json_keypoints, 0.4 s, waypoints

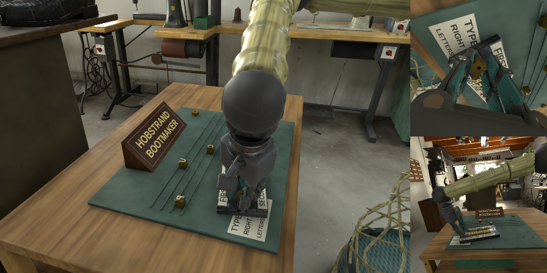R 619 301 60, 4 -29 -96, 82 -54 20, 24. Base. Camera 585 729 432, 22 -84 -50, -97 -25 0
{"arm": {"points": [614.6, 335.8, 174.2, 601.1, 312.6, 55.1, 637.2, 288.7, 63.9]}, "base": [0.0, 0.0, 0.000]}

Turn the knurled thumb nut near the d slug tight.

{"arm": {"points": [613.6, 336.4, 173.9, 615.5, 321.1, 53.1, 620.9, 281.4, 65.5]}}
